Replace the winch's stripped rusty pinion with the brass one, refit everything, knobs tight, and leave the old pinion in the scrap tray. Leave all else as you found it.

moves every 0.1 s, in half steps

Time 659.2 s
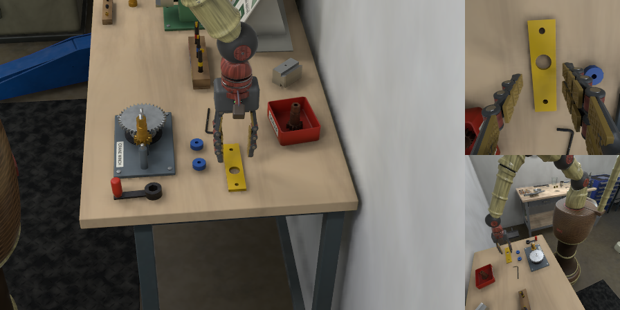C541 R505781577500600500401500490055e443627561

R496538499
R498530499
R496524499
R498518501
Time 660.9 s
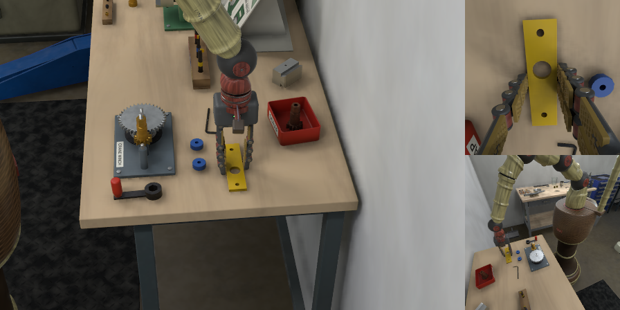C541 R505789577500600500401500489039e446633561

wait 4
R496496501
hold
hold
R498496499
hold
R496492499
R492472500
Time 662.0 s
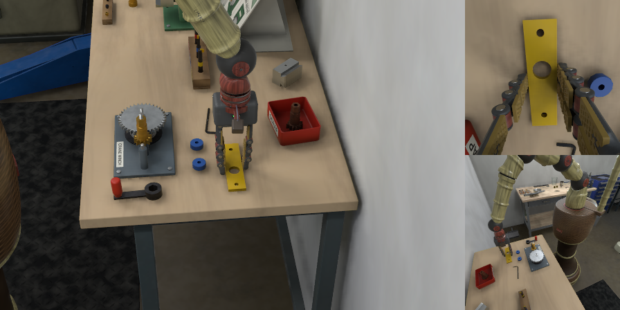C541 R504788577500600500401500489039e446633561

R483448505
R463428510
R440420517
R427420521
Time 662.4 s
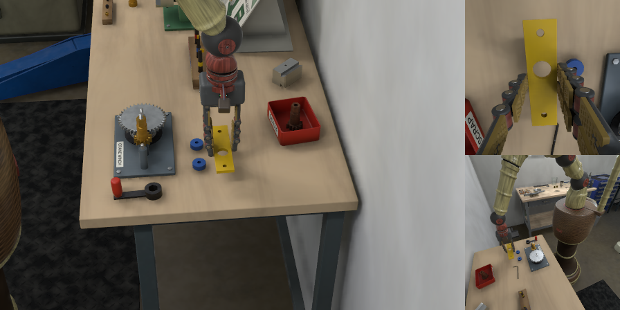C541 R496775579501600500401501489039e439621561

R419424523
R417432523
R415434524
R411438523
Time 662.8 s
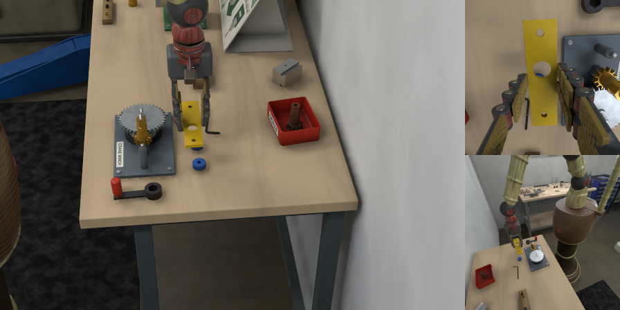C541 R479761584501600500401501489039e426606563

R409442523
R405450523
R405458525
R412482520
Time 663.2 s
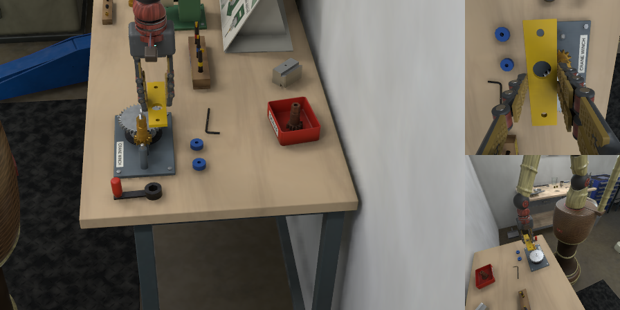C541 R460752589501600500401501489039e412594565

R426508517
R455530509
R484534502
R501524496
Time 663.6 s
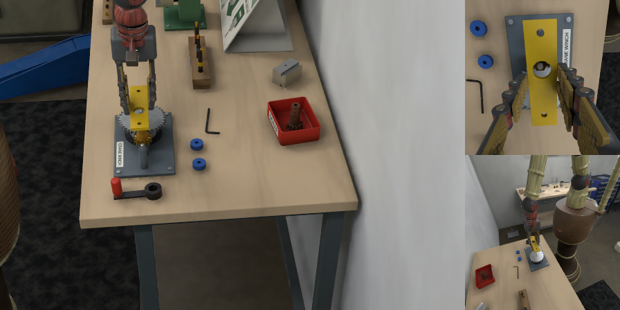C541 R452758590500600500401500489039e410595568

hold
R499494496
hold
hold
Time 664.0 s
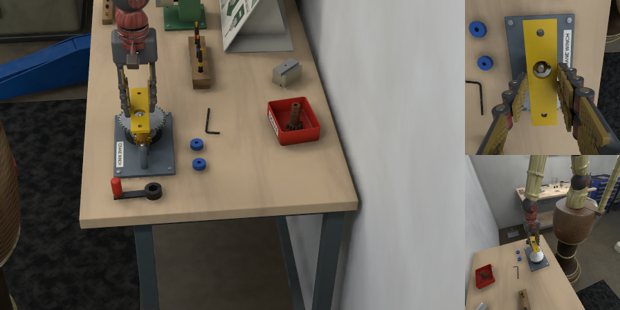C541 R452759590500600500401500489039e411595568

hold
hold
R501498498
hold
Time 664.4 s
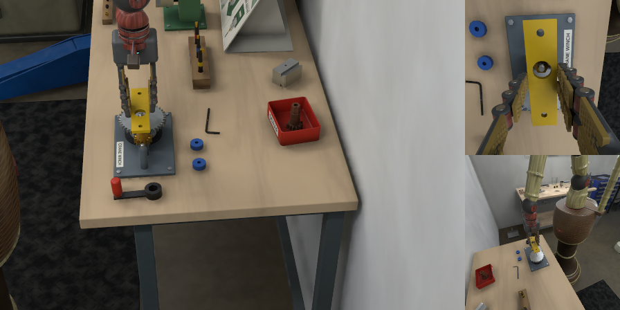C541 R453759590500600500401500489039e411596568

R499496496
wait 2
R499506496500502500500
R499516496
R499522496
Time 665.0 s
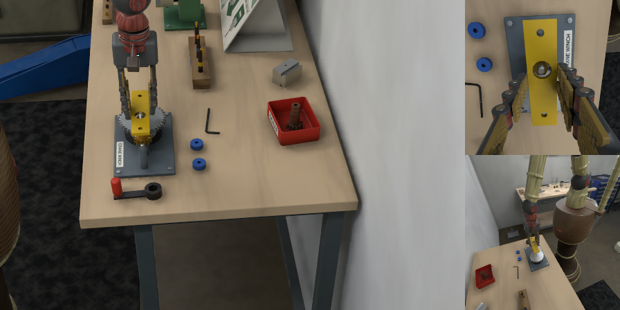C541 R452761590500600500401500490039e413597569

R499522498
R499518498
R499514498501500498500
hold
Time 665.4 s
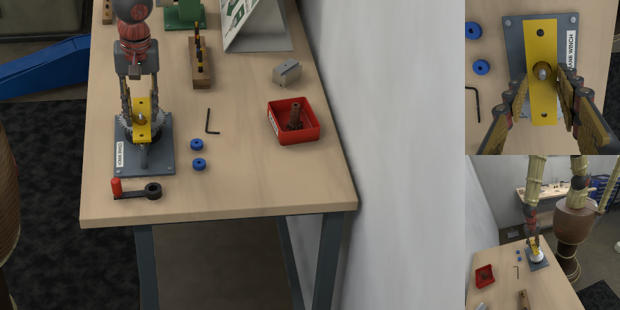C541 R453766590500600500401500490039e415600570

hold
hold
hold
R499502498
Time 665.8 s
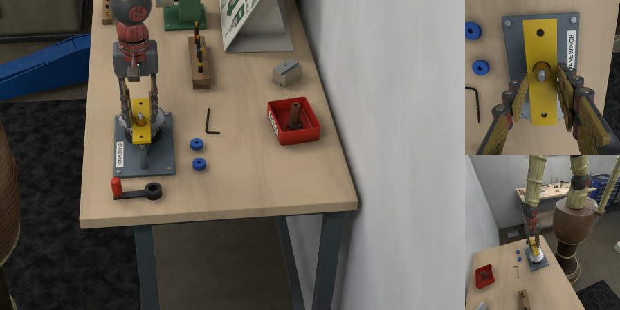C541 R453766590501600501401501490039e415601570

R499510498
R497514497501500502500
R497514497
R499514496
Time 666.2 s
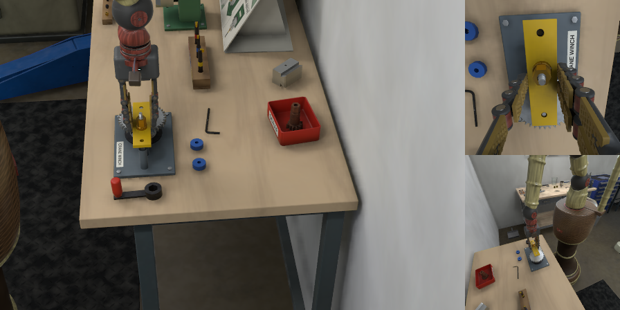C541 R453769590500600501401500490039e418603571

R499514496
R497512497
R498508499
R499502498
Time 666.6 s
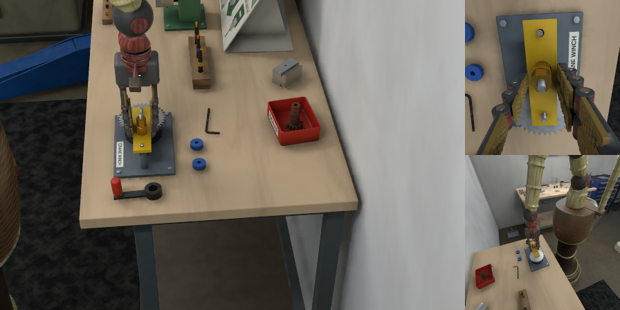C541 R453773590500600501401500490039e420605572

hold
hold
R499500498500500500516
hold
hold
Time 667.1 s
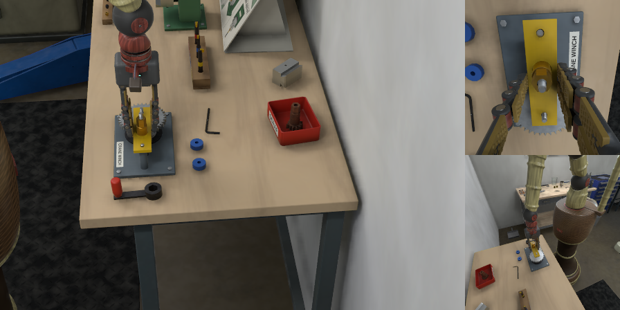C541 R453773590500600501401500490039e420606572

hold
hold
hold
R497496497
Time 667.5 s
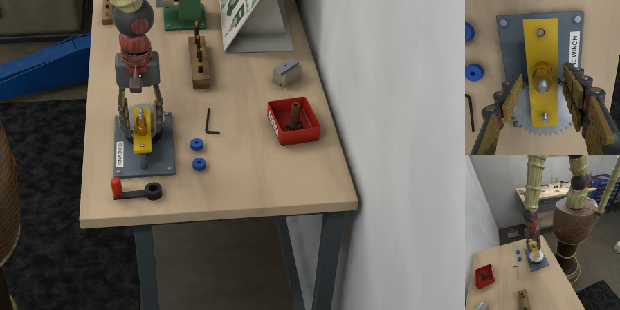C541 R453773590500600501401500490055e420606572

hold
R499482496
R499458498
R499428498500498500489
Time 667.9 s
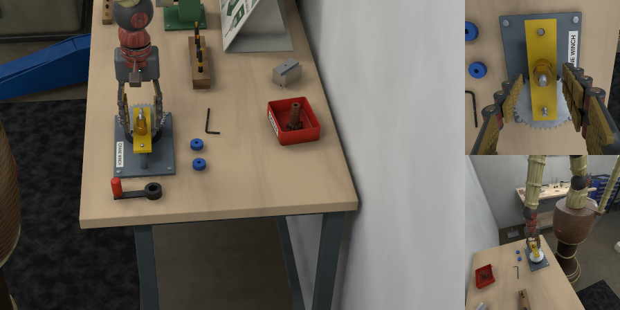C541 R453768590500600501401500490055e418603571

R499408498500494500500
R521414500500476500500
R557444505500448500500
R588486509501428502500
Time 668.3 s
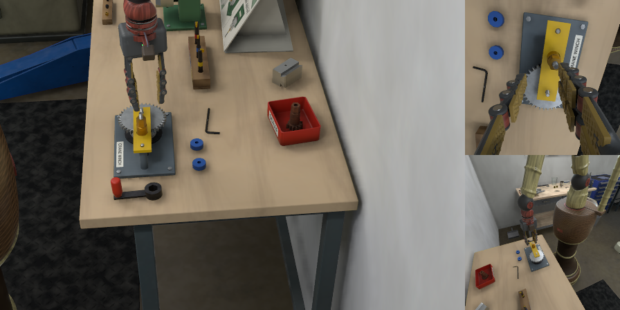C541 R460754591500600501406501466044e410594567

R599522512501420502500
R592548510500420500500
R579562509499420498500
R559570504501424498500
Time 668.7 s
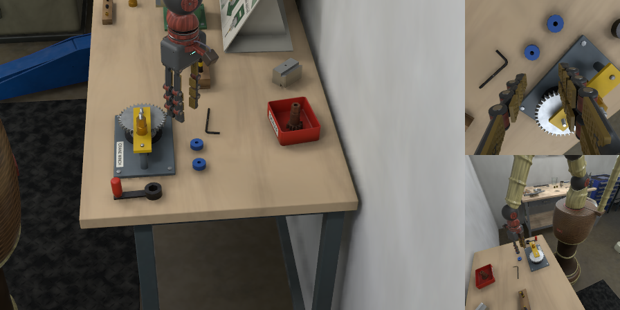C541 R478764594499600500440499420044e423606569

R540578501501428498500
R521572500501442498500
R508560500501460498500
R502538499501480498500
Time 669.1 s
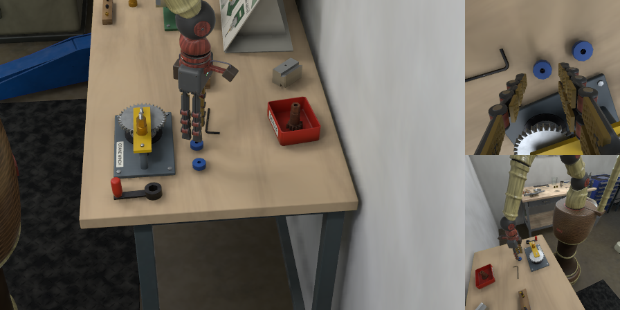C541 R483779594499600500472499404044e433619572

hold
R498500499
hold
hold
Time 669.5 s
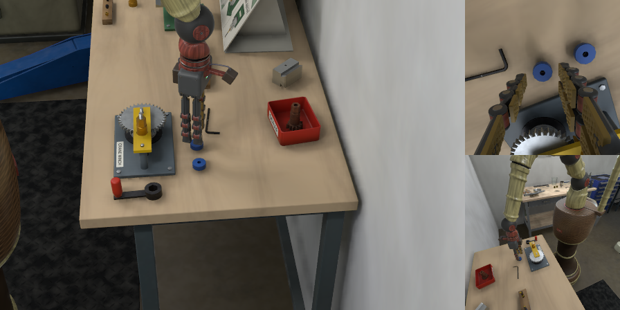C541 R483780594500600500473500404044e433620572

hold
R499514498
R500528500
R498532499500498500500
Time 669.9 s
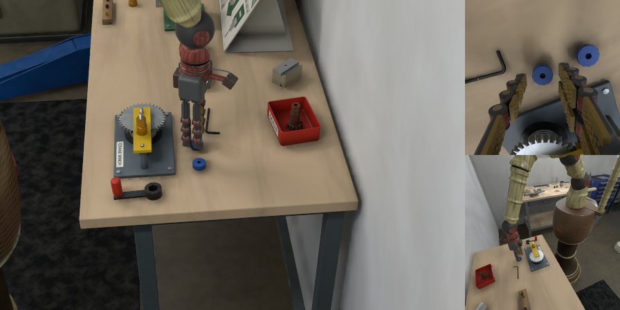C541 R483784595499600500473500404044e435623573

R500524500
R498518499
R498514499
R497508497
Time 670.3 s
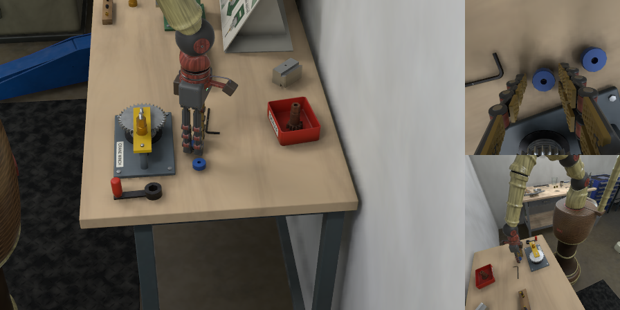C541 R483788595500600500474500403044e436626574

hold
R499496498
R499496498500500500477
hold
hold
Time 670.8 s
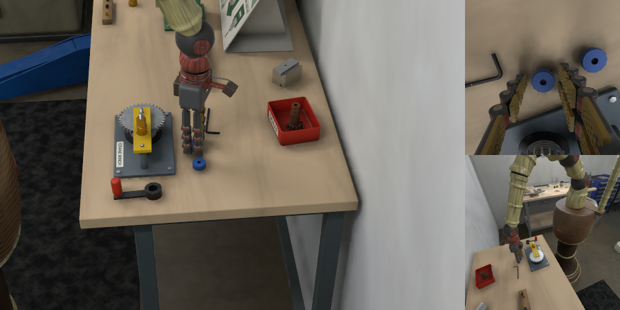C541 R483788595500600500474500403041e437627574

R499498498
hold
hold
Re510502507
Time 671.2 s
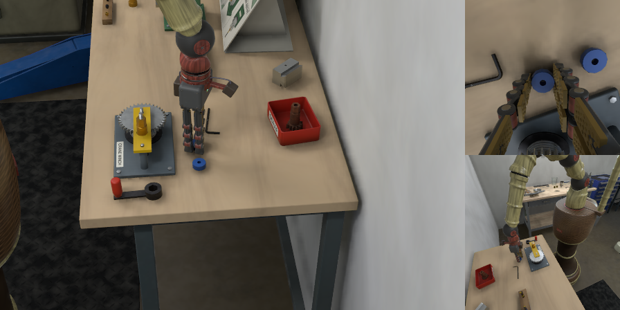C541 R483788595500600500474500403030e437627574

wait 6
R498496499
hold
hold
R497498497
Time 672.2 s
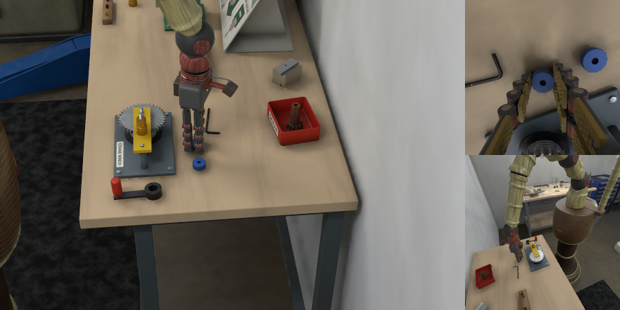C541 R483788595500600500474500403029e437627574

hold
R498494499
R496474499500496500500
R490452501499492498500
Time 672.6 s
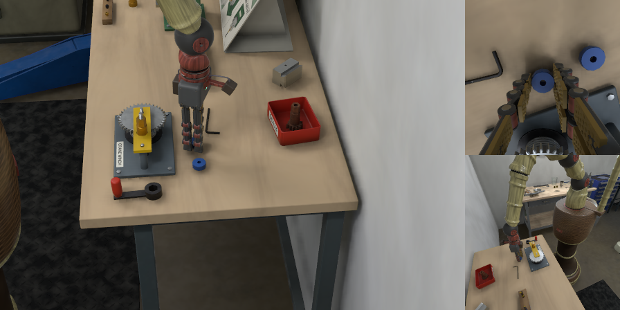C541 R482786595500600500476500403029e437625574

R473432508500482500500
R452426513500474500500
R437426520500470500500
R427430522501468502500
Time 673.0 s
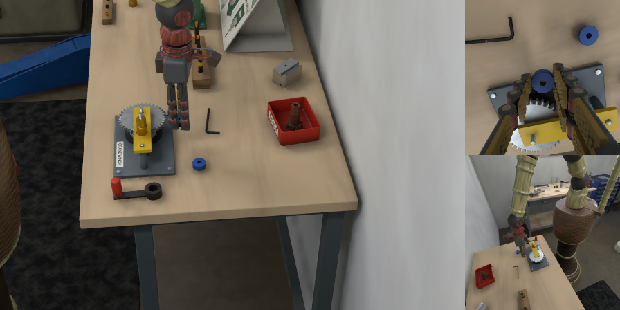C541 R472772598501600500493500400029e427612574

R424436524501468502500
R420444525501468502500
R419458523501470502500
R426476519501474502500
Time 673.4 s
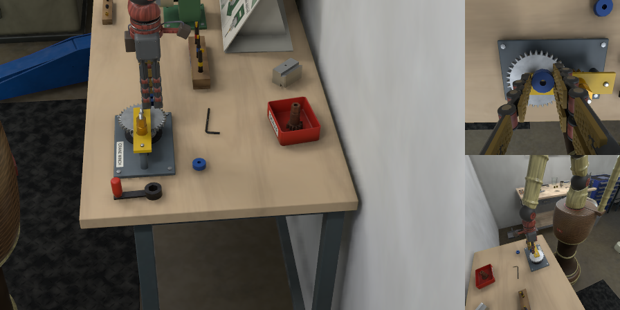C541 R456762603501600500515500401029e414601576

R449502512501480502500
R474520505501488502500
R492520500501494502500
hold
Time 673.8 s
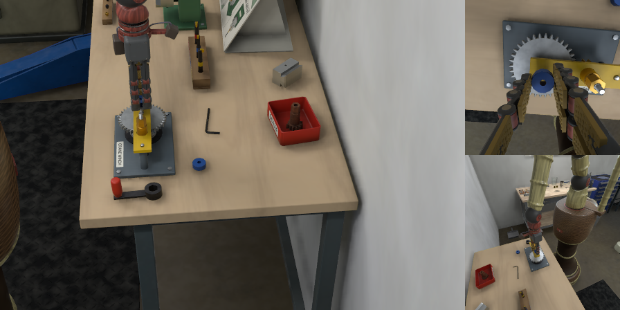C541 R451765604500600500523500403029e412601578

hold
hold
hold
hold
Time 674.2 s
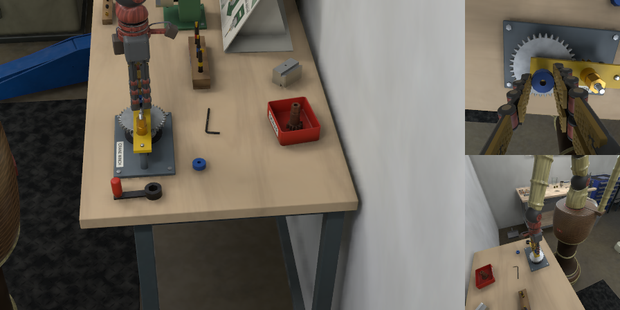C541 R451765604500600500523500403029e412601578

R501504498
R501510498
R501512496
R499512496
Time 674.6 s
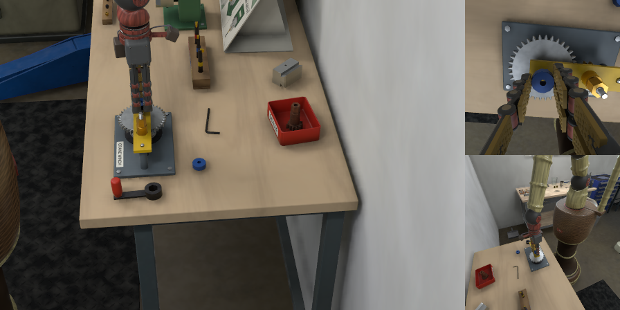C541 R451767604500600500523500403029e413603579

R499510496
R497508497
R499504498
hold
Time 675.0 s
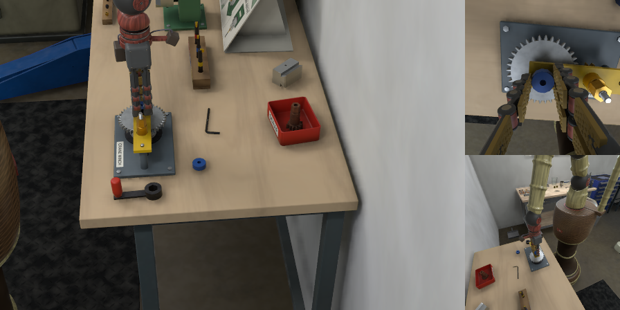C541 R451769604500600500523500403029e415604580

hold
R499496496500546500500
R499496496500590500500
R499496496500612500500
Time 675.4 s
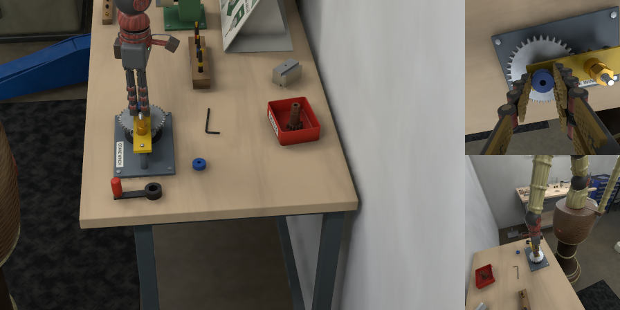C541 R451769604500600500483500401029e415604580

R497496497500612500500
R497496497498614499500
R497496497498614501500
R497496497500614500500
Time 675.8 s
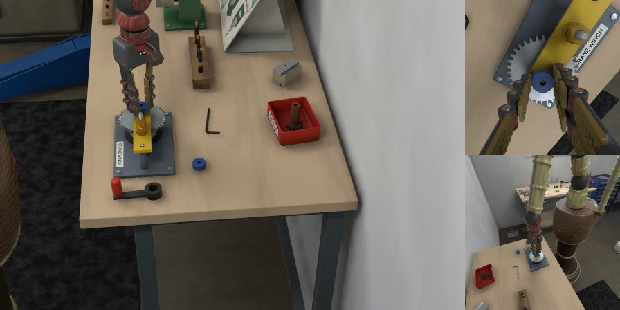C541 R451769604500600500417500444029e414604580

R497496497500614500500
R497496497498614501500
R497496497500614500500
R497496497500614500500
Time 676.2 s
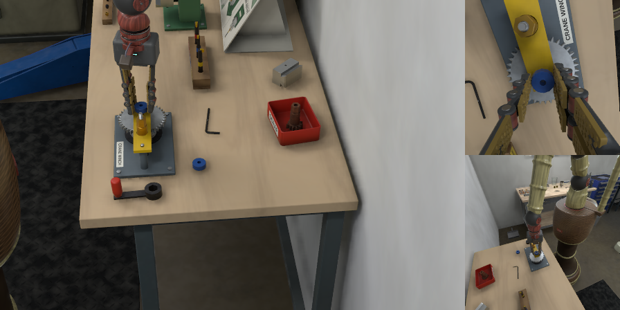C541 R451769604500600500402500522029e414605579

R498496499500614500500
R498496499498614501500
R498496499498614501500
R498496499500614500500
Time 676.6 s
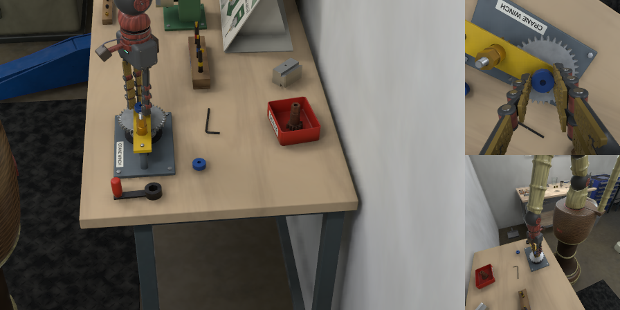C541 R451769604500600500448500586029e414605579

R498496499499614498500
R498496499498614499500
R498496499498614499500
R498496499498616501500
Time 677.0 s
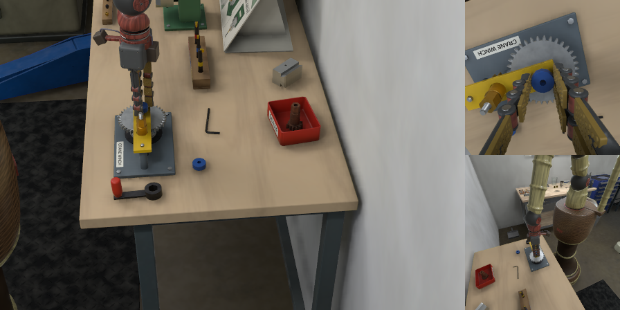C541 R451769604500600500527500596029e414605579

R498496499500614500500
R498496499500614500500
R498496499498614501500
R499496498498614501500
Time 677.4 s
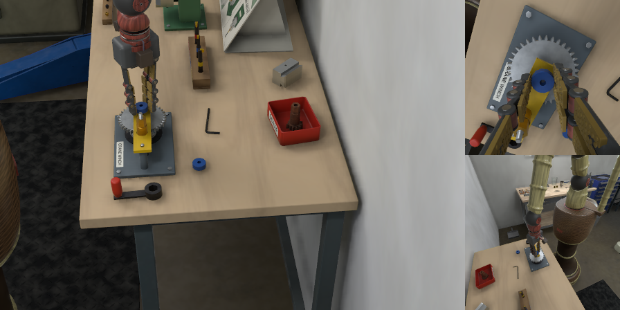C541 R451769604500600500588500547029e414605579

R499496498498614501500
R499496498500614500500
R499496498500614500500
R499496498498614501500
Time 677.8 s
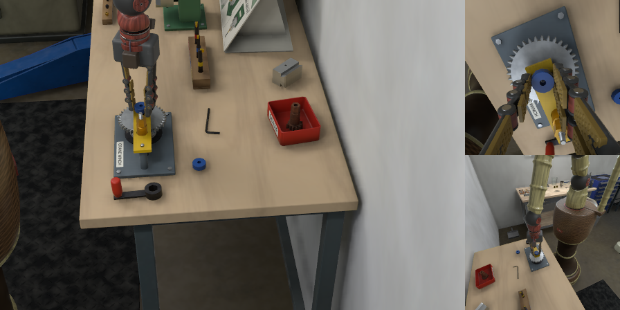C541 R451769604500600500595500468029e414605579

R499496498498608501513
R499496498500574500500
R499496498500536500500
hold
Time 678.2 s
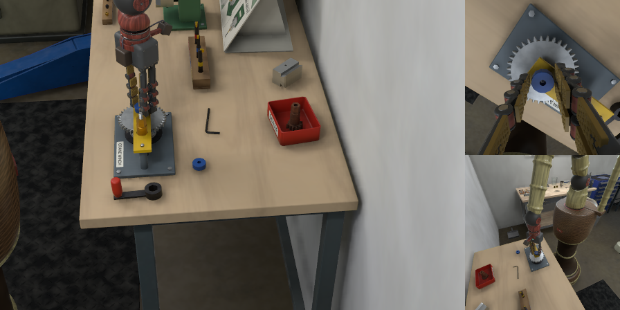C541 R451769604500600500572500430038e414605579

R497498497500502500500
hold
hold
hold
hold
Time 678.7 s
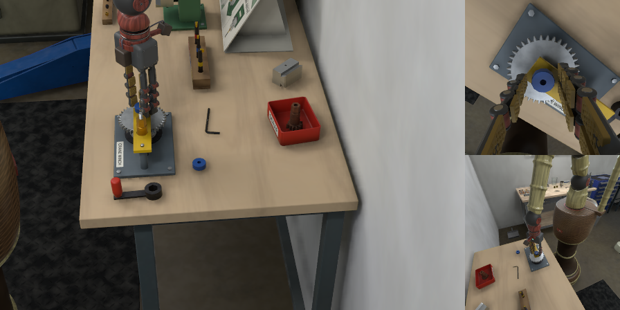C541 R451769604500600500571500430042e414605579

R499496498500454500500
R499496498500408500500
R499496498500386500500
R499498496500384500500
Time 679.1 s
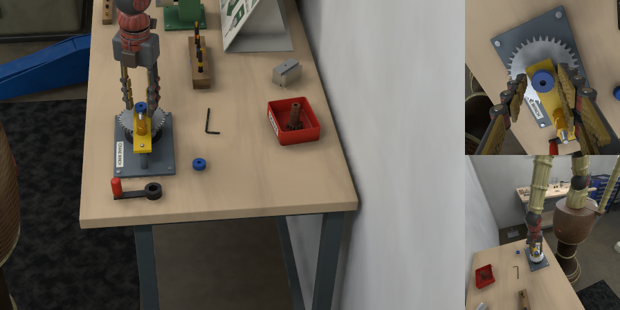C541 R451769604500600499599500484042e414605579

R499498496502382501500
R499496496502382501500
R499496498500384500500
R499496498500384500500
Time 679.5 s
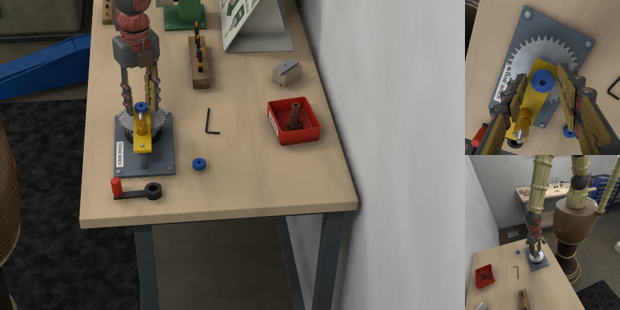C541 R451769604500600500578500562042e413605579

R498496499501384502500
R499496496502384501500
R499496496502384499500
R499496496500384500500
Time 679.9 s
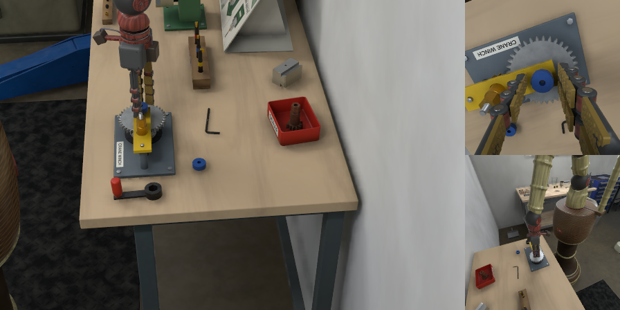C541 R451769604500600500507500600042e413605579

R497496497500384500500
R499498498501384502500
R499498498501384502500
R499496498500382500500
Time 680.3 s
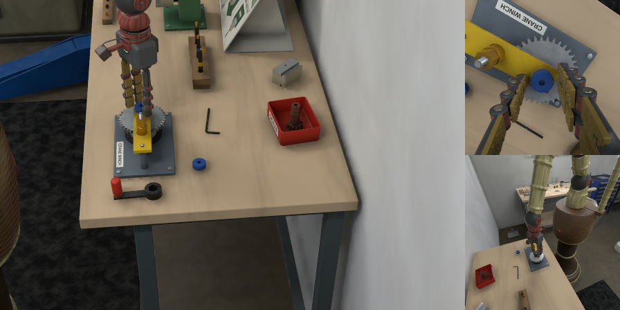C541 R451769604500600499431500573042e413606579

R499496496502382499500
R499496496502384501500
R497498497501384502500
R499496498500384500500
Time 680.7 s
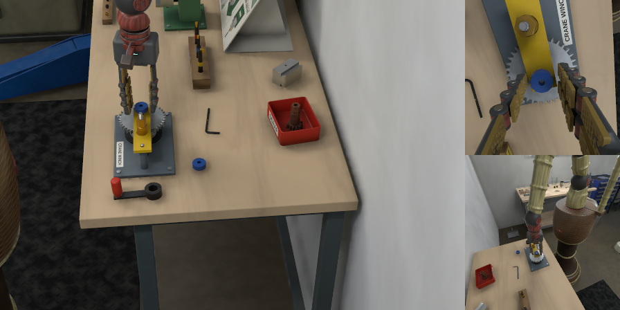C541 R451769604500600499400500498042e413605579

R499496498502384499500
R499496498502384499500
R499498496500384500500
R499496498500384500500
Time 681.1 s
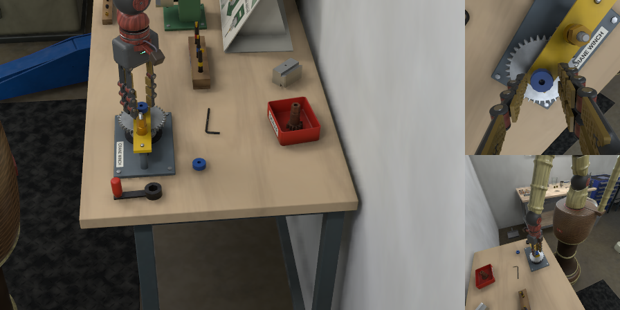C541 R451769604500600499434500425042e413605579

R499496498501382502500
R498496499502382501500
R499496496502384501500
R499496496502392499480
